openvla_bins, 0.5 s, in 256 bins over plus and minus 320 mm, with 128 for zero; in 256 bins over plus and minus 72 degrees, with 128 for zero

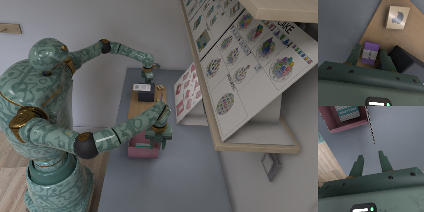R -6 177 1060, -5 74 67, 100 5 2, 40. L -79 -151 1726, -1 77 64, 32 61 -73, 51. Base. Camera 993, 6 -78 -62

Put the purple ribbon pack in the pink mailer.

128 128 128 128 128 128 92 128 130 129 128 128 128 79 128 128 128
